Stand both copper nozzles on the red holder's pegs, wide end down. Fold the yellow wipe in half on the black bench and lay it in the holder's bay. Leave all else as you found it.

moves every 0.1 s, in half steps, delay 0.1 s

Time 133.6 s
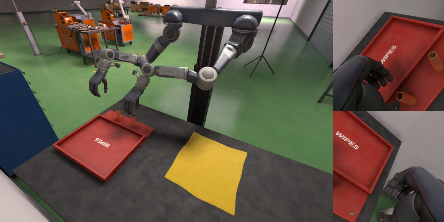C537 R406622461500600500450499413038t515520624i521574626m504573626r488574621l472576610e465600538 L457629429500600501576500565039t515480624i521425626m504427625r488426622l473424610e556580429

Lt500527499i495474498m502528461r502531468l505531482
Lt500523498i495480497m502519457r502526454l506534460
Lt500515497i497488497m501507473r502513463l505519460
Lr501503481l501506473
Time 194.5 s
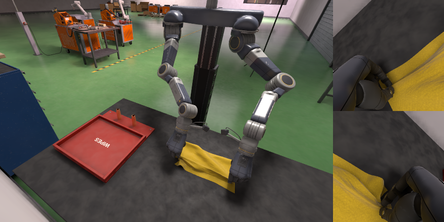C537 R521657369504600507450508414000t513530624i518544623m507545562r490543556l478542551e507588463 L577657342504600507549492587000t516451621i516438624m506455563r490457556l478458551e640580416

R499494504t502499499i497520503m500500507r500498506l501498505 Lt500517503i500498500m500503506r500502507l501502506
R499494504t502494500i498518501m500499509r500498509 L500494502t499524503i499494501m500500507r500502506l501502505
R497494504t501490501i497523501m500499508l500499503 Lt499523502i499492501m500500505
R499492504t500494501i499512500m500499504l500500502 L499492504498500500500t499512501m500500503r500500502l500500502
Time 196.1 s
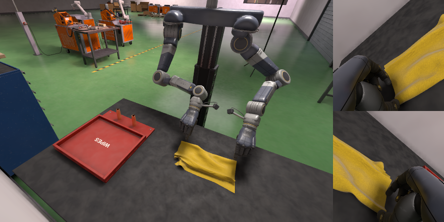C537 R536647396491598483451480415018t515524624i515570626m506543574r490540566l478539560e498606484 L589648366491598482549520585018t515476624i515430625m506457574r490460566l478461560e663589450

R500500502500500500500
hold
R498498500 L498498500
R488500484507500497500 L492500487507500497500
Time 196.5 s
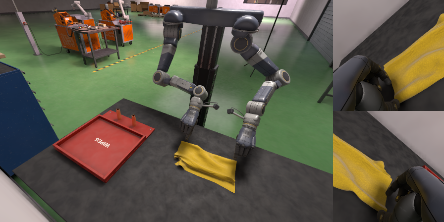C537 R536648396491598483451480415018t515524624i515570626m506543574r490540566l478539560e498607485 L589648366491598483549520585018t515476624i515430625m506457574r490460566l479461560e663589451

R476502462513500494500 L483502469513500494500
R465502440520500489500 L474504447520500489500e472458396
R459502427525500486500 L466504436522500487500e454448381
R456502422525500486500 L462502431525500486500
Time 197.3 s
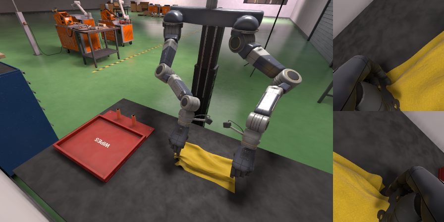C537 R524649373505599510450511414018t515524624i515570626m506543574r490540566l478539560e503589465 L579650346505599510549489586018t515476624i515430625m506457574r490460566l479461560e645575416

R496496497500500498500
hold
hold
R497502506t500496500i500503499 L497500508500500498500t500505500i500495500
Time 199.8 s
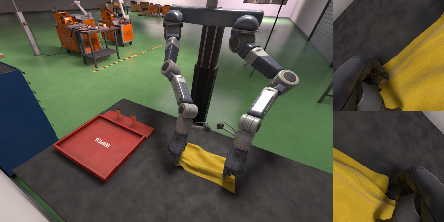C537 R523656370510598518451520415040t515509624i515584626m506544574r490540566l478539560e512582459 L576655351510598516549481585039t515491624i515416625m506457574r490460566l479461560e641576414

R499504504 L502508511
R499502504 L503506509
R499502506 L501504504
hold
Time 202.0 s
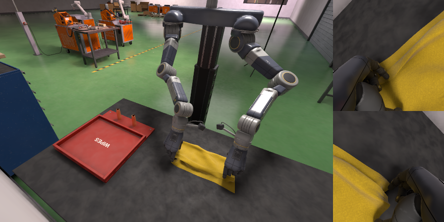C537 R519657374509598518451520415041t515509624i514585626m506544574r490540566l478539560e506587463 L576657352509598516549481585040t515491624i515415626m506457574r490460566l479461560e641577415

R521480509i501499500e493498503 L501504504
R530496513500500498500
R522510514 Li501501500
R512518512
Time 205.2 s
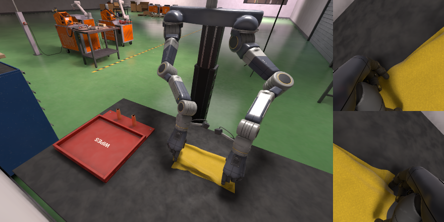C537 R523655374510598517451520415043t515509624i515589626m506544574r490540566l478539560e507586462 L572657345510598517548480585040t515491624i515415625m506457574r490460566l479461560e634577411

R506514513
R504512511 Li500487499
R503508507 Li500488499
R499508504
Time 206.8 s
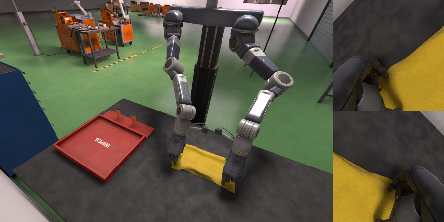C537 R521657369510598516451519415038t515509624i515581626m506544574r490540566l478539560e515578457 L572657345510598517548480585041t515491624i515414625m506457574r490460566l479461560e633577411

Li500494500
R495504505t500505500i500503500 L500506502t500496500i500501500
R495488505t500512500i500490500 L500488502t500488500i500511500e499486492
R495470505t500512500 L501470504i500512500
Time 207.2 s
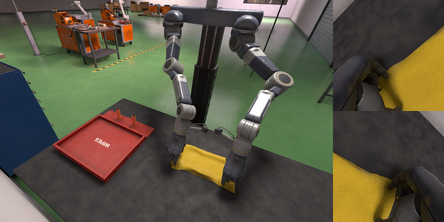C537 R521657369510598516451519415038t515512624i515585626m506544574r490540566l478539560e515579457 L572657345510598517548480585038t515489624i515414625m506457574r490460566l479461560e633577411

R503464517495500503500t500510500i500490500 L510466514496500501500t500490500i500512500
R513472534491500507500t500499500i500498500 L518472529489502506500t500501500i500501500
R517480543489500508500t500503499i500493499m500500499r500500499l501500499e458542536 L523478536487502508500t501495499i501507499m500500499r500500499l500500499
R520484550482500509500t500502500i500495500m501500500r499500500l501500500e459544542 L530484541484500510500t500498500i500505500m500500501r500499500l500499500
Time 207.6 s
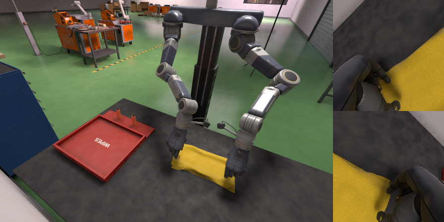C537 R522651372507599512450514414024t515521624i515575626m506544574r490540566l478539560e505586462 L575651348508599512550485586024t515480624i515426625m506457574r490460566l479461560e640575413

R527492561478500513500t500504500i500495500 L540492553478500513500t500497500i500504500r500499500l500499500
R530496568475500514500t500499500i500499500m500500501 L543496560475500516500t500501500i500499500r500500501l500500501
R531496570473500516500t501507499i501492498m500500499r500500499l500500499 L543496562475500516500t500493499i500507499m500500499r500500499l500500499e564538604
R529496561478500513500t500499500i500499500m499500500r501500500l500500501 L538496555478500513500t500498500i500502500m500499500r500501500l500501500e548532595
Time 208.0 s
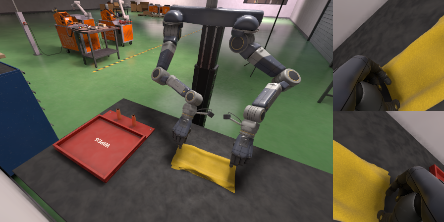C537 R528649385496600495450494414018t515523624i515570625m506543574r490540566l479539559e497598474 L583649359497600495550505587018t515477624i515430625m506457575r490460566l479461560e656580429

R521498548482500509500t500506499i500494499m500500499r500500499l500500499 L528496543482500509500t500494499i500506499m500500499r500500499l500500499
R512500528489500506500t500510498i501490498m500500497r500500497l500500498 L516498525489500506500t500502501i500498501m500500501r500500501l500500501
Rt500502500i500498500m500500501r500501500l501500500
R500500502t500496501i499506501r500500501l500500501
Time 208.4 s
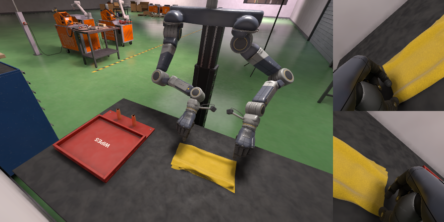C537 R532648393490598483451480415005t515532623i516560624m506543572r490540564l479539558e496605483 L588648366491598483549519585013t515473624i516434625m507457574r490460566l478461560e664586447

Rr500500502
hold
R494500489504500499500 L493500491505500497500
R483504467511500494500 L481504469511500494500
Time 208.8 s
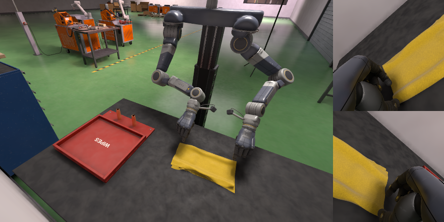C537 R532649392490598484451481415015t515526624i515568625m506543574r490540566l478539559e497605483 L588649365491598484549518585016t515475625i516432626m507457575r490460566l478461560e664586447

R469510438518498491500 L467510442518500491500
R461514417522498487500 L456512420522500487500
R461518417521500485500 L454518420520500487500
R467526430516500488500 L460526435516500490500e418476416
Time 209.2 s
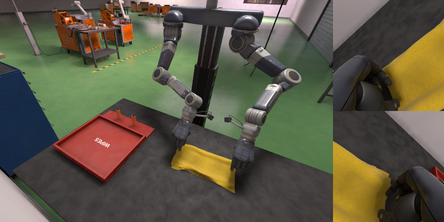C537 R525651378498600498450497413015t515526624i515568625m506543574r490540566l478539559e499598473 L581651352499600499550502587016t515475625i516432626m507457575r490460566l478461560e655579427

R479532456509500493500 L472530461509500495500
R491530482 L487530482
R496522499 L496524497
R497508504
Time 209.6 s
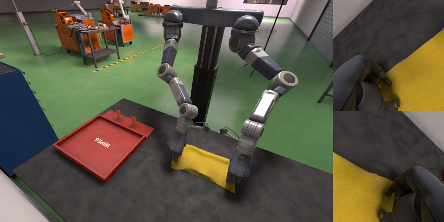C537 R521658369502600505450505413015t515526624i515568625m506543574r490540566l478539559e507588464 L576658343502600505550494586016t515475625i516433626m507457575r490460566l478461560e641577415

R494504497 L498504500i499499500
R490504488 L493504491500500498500i499499500
R489502482 L492504487
R489502480i499504501 L492504487i499496501
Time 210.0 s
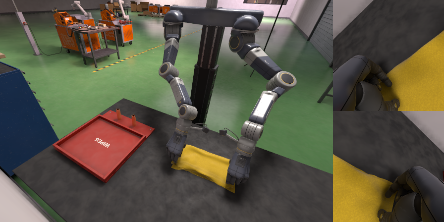C537 R520659367502600504450505413014t515526624i516565624m506543574r490540566l478539559e509586462 L575659342503600505550495587014t515475625i515435625m507457575r490460566l478461560e639578414

R492502489i499505501 L495502491i499494501
Ri499506502 Li499492501
R498490502i499507502 L500492500i499491501
R497472504 L500474502i499491501
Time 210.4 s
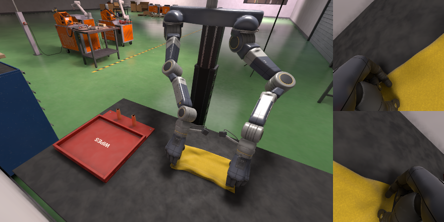C537 R519659365502600504450505413014t515526624i515566625m506543574r490540566l478539559e514582459 L575659340503600505550494586015t515475625i515435625m507457575r490460566l478461560e637578413

R503464517498500502500 L506464513496500501500i499496501e526482504
R517466535493498505500i500499499e445536530 L517464533491500505500i500502500
R526470553489500506500i501497499 L524470550489500506500
R534478566487500508500 L532478564487500508500i501504500
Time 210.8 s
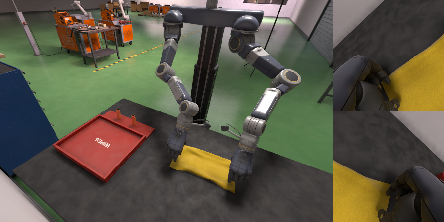C537 R521652369500600501451501413016t515526624i515570626m506543574r490540566l478539559e505587463 L577652344501600500550499587018t515475625i515429626m507457575r490460566l478461560e644575415

R539484573484500510500i500499500 L539484573484500510500
R541488575482500509500 L539488573484500510500
R538490569485500508500 L534490566484500510500e547528588
R530492555487500506500 L526492553489500508500e533518572
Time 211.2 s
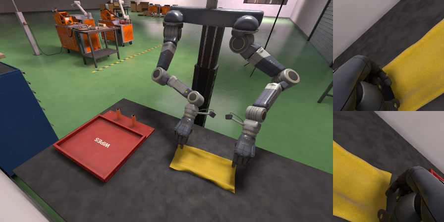C537 R529649384493599488451486414016t515526624i515568625m506543574r490540566l478539559e497599475 L585649358494599488549513586016t515475625i515432626m507457575r490460566l478461560e659582433

R520494538491500505500 L518494537493500505500
R509498520495500503500 L507498519
hold
hold
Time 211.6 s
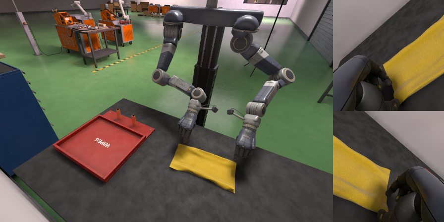C537 R533648390490598482451480415016t515526624i515568625m506543574r490540566l478539559e497603481 L588648364490598483549519585016t515475625i515432626m507457575r490460566l478461560e664585446

hold
R494518501 L496518501498500500500
R486540500 L490538500
R486546502 L490544500
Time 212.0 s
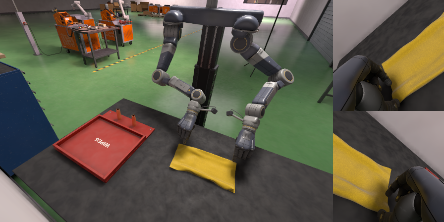C537 R532651390490598483451480415016t515526624i515569625m506543574r490540566l478539559e497604481 L587651364490598483549520585016t515475625i515432626m507457575r490460566l478461560e663586446

R491540503 L494538499498500500500
R498524502 L496522501
R500506502 L500506502
R500500502500500500500
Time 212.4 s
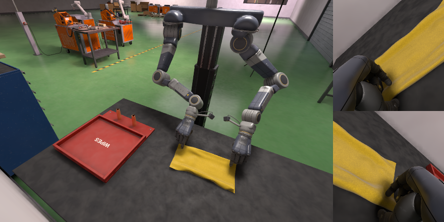C537 R530658390490598483451480415016t515525624i515569625m506543574r490540566l478539559e498605482 L586658364490598482549520585016t515475625i515432626m507457575r490460566l478461560e659592447

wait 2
L498502502
R500502502t500499500 L498504502
R500504502 Lt500499500
hold
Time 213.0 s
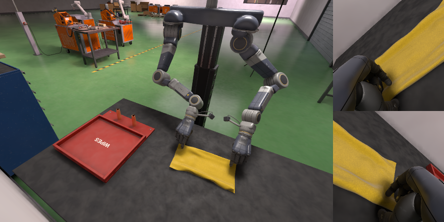C537 R531658390490598483451480415015t515526624i515569625m506543574r490540566l478539559e498605482 L586658364490598482549520585016t515475625i515432626m507457575r490460566l478461560e659592447

hold
Rt500503501i500495500 Lt500494500i500506500
hold
R498504502t500504500i500495500 Li500507500
R496504501500500500500t500506500i500494500 Lt500494500i500507500
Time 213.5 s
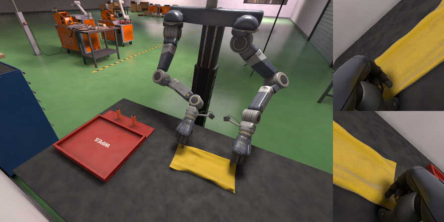C537 R531658390490598483451480415012t514527625i515564626m506543574r490540566l478539559e498605482 L586658364491598482549520585010t515472625i516437626m507457575r490460566l478461560e659592446

Ri500494500 Lt500494500i500507500
Rt501506500i501494500 L500504500t501493499i501507499
Rt501507500i501494500 Lt500492499i501508499
Rt501507500i501494500 Lt500493499
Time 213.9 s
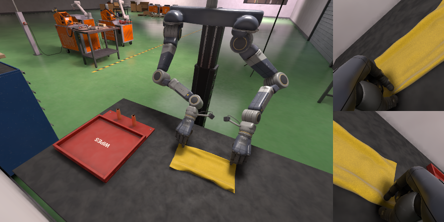C537 R531658390491598483451481415004t515532625i516558626m506543574r490540566l478539559e498605482 L586658364491598482549520585001t515467625i516445626m507457575r490460566l478461560e659592446

Rt500507499i500494499 L498502502i501505499
Rt500508499i501494499 L498502502t500495500i501505499
R500504502t500507499i501495499
Ri501495499 L500504502t501494500
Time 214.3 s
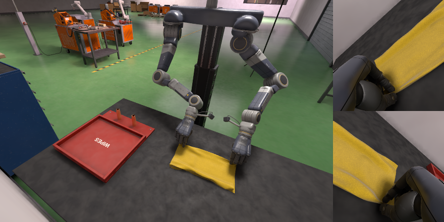C537 R530658390490598483451480415000t515537625i517553626m506543574r490540566l478539559e498605482 L586658364490598482549520585000t515463625i517448626m507457575r490460566l478461560e659592447

R498504500t500507499i500498499 Lt501494498
R498506500t501510497i501491497m500500499r500500499 Lt502487496i502512496m500500498r500500498l501500498
Rt502516494i503484494m500500497r500500497l501500497 Lt502481493i503518493m500500497r500500497l501500497
Rt503521492i504479492 Lt502479492i503519491m500500497r500500497
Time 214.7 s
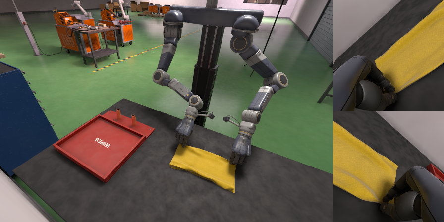C537 R531658390490598483451480415000t515538625i516553626m506543574r490540565l478539559e498605482 L586658364490598482549520585000t515463625i517449625m507457574r490460565l479461559e659592447

Rt502521492m500500497r500500497 Lt502478492i503519491m500500497r500500497l501500497
Rm500500497r500500497l501501497 Lm500500497r500500497
Rm500500497 Lm500500497r500500497l500500498
Rm500500497r500500497 Li503521491m500500497r500500497l500500498
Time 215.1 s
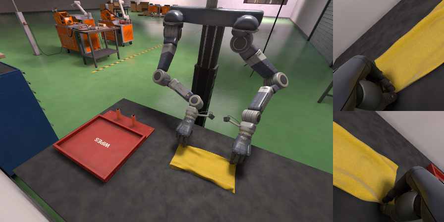C537 R531658390490598483451480415000t514538625i516552626m506543570r490540561l479540555e498605482 L586658364490598482549520585000t515462625i517448626m507457570r490460562l480461556e659592447

Rm500500497r500500497l500500498 Lm500500497l500500498
R496498501m500500497l500500498 L498496500m500500497r500499497l500499498
R494484499m500500497r500501498l500500498 L496482497m500500497l500499498
R495468495m500500497r500501498l500501498 L495466495m500500497l500499498
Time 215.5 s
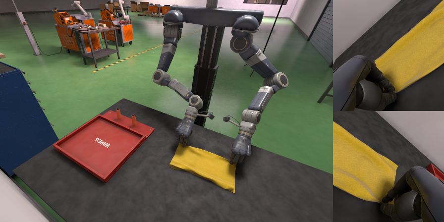C537 R530658389490598483451481415000t514537625i516552626m506544566r490540558l479540553e498605482 L586658363491598482549520585000t514462625i517449626m507457566r491459558l479460553e659592446

R497458495m500501498 L495456495m500499498r499499498
R496458497r499501499 L496456497l500499499
R496464497m500501499l500501499 L496462497m500499499r499499499
R496474497r499502499 L496474497m500499499r500498499
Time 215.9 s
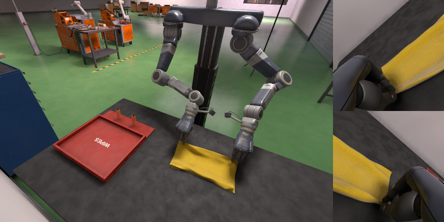C537 R529650388490598483451480415000t514538625i516552626m506544563r490541557l479541551e497604481 L585649362491598482549520585000t514462625i517449626m507456563r490458556l478459551e660588444

hold
hold
hold
hold
R495482493 L495482493
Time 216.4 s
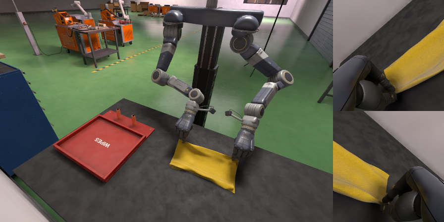C537 R529647387490598483451480415000t514538625i516552626m506545563r490543556l478542550e496603480 L585647361491598482549520585000t514462625i517449626m507455562r490457556l478459551e661587443

R487462482498500502500 L489462482498500502500
R480444471 L480444471
R475432464496500501500e487468468 L475432464498500502500e496460449
R474424461496500501500 L472422459495500503500
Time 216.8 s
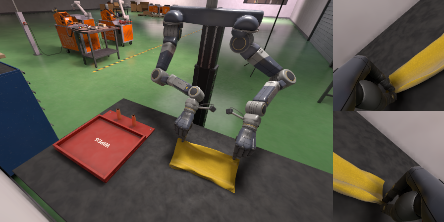C537 R527640383489598482451479415000t514537625i516552626m506545563r490543556l478542550e496600478 L583640357490598481549521585000t514462625i517449626m507455562r490457556l478459551e661584439

R470420463495500503500 L470420461495500503500
R465420468 L463420466
R459422475496500501500 L456422471496500501500e476462450
R452424486496500501500 L447424475493500503500e471466451
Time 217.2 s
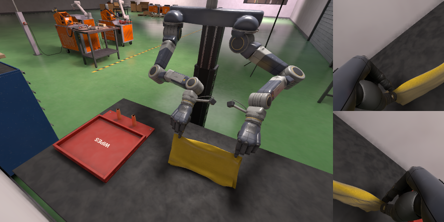C537 R520623374488597479452476416000t514537625i516552626m506545563r490543556l478542550e493593471 L576623348488597479548524584000t514462625i517449626m507455562r490457556l478459551e658575427

R446428493495500503500 L440428480
R446432497495500503500 L439432486495500503500
R449438500496500501500e470478499 L441438489495500503500
R459450502496500501500 L455450491
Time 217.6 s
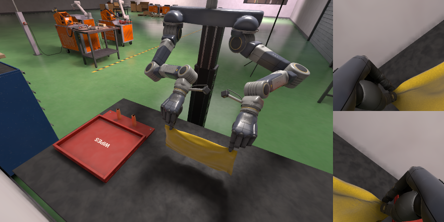C537 R509608371486596476452473416000t514537625i516552626m506545563r490543556l478542550e487588470 L563607343486596476548528583000t514462625i517449626m507455562r490457556l478459551e651568417

R471464501 L468464495498500502500
R486480502 L484482499
hold
hold
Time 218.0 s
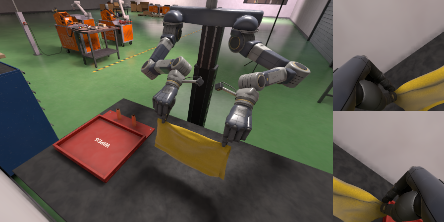C537 R502600371486596475453471417000t514537625i516552626m506545563r490543556l478542550e483585470 L556600341485596475548529583000t514462625i517449626m507455562r490457556l478459551e646565412

L500498502
hold
hold
hold
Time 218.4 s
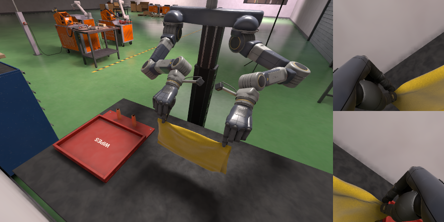C537 R503600371485596475453471417000t514537625i516552626m506545563r490543556l478542550e483586470 L556600340485596475548529583000t514462625i517449626m507455562r490457556l478459551e646565412

B501498500
B504490500
B509478499
B515464499
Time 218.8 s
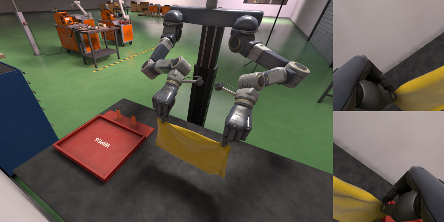C537 R502600371485596475453471417000t514537625i516552626m506545563r490543556l478542550e481586470 L555600341485595475548530583000t514462625i517449626m507455562r490457556l478459551e644565412

B519454498
B521448498
B522448498
B520452499
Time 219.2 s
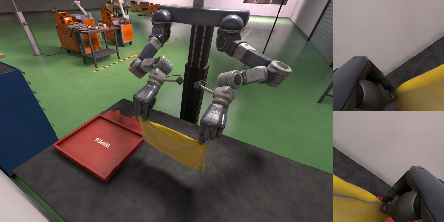C537 R479600374485596475452471417000t514537625i516552626m506545563r490543556l478542550e461586473 L532600343485596475548529582000t514462625i517449626m507455562r490457556l478459551e623565414

B517460499
B512471499
B506485499
hold
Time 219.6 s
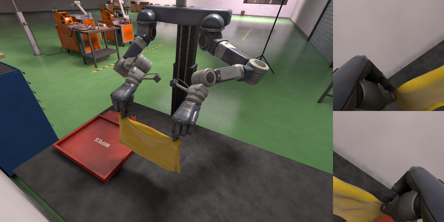C537 R459600377486596475452471417000t514537625i516552626m506545563r490543556l478542550e441586476 L512600346485596475548529582000t514462625i517449626m507455562r490457556l478459551e604565417

hold
hold
hold
hold
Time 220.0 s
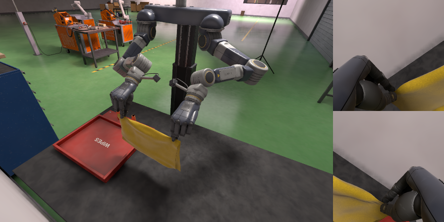C537 R460599377485596475452471417000t514537625i516552626m506545563r490543556l478542550e440586476 L513600346484595475548530582000t514462625i517449626m507455562r490457556l478459551e603565417

hold
hold
hold
hold
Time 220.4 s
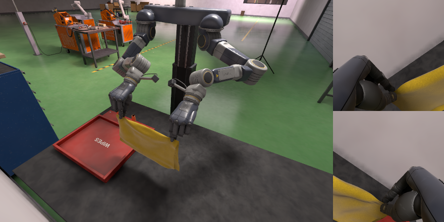C537 R458600377485596475452471417000t514537625i516552626m506545563r490543556l478542550e440586476 L511600346485596475549529582000t514462625i517449626m507455562r490457556l478459551e602565417

hold
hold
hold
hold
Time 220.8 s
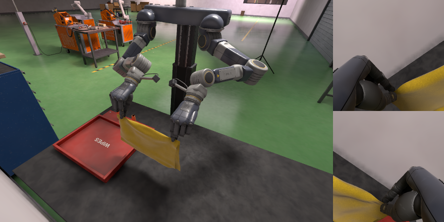C537 R459600377485596475452471417000t514537625i516552626m506545563r490543556l478542550e440586476 L512600346485596475548530582000t514462625i517449626m507455562r490457556l478459551e603565417

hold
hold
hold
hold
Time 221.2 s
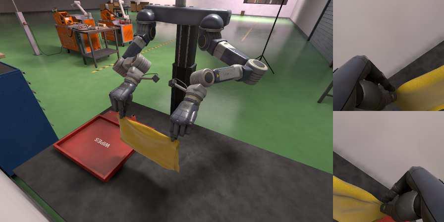C537 R459600377485596475452471417000t514537625i516552626m506545563r490543556l478542550e440586476 L512600346485596475548530582000t514462625i517449626m507455562r490457556l478459551e603565417

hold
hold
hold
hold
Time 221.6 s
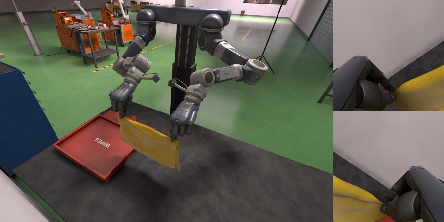C537 R459600377485596475452471417000t514537625i516552626m506545563r490543556l478542550e440586476 L512600346485596475548530582000t514462625i517449626m507455562r490457556l478459551e603565417

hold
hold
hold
R477500506 L477498506
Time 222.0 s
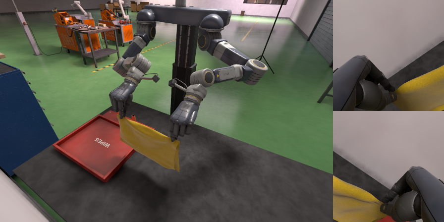C537 R459600377485596475452471417000t514537625i516552626m506545563r490543556l478542550e440586476 L512600346485596475548530582000t514462625i517449626m507455562r490457556l478459551e603565417

R450500510498500502500 L449498512498500502500
R423500516496500501500 L423500516496500501500
R406500519496500501500 L406500517496500501500e430506469
R398500518496500501500 L400500520496498501500e422502469
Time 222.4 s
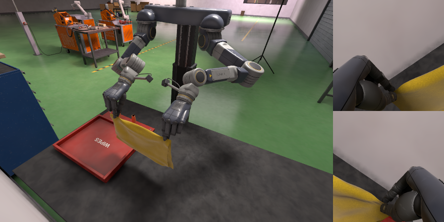C537 R449600378484595473452469418000t514537625i516552626m506545563r490543556l478542550e436588480 L502600347484595473548531582000t514462625i517449626m507455562r490457556l478459551e596567414

R398500518496500501500 L400500520495498503500e415502472
R398500520495500503500 L398500520495500503500
R398500520495500503500e465502541 L398498520493500503500
R398500518495500503500e468496537 L400500520
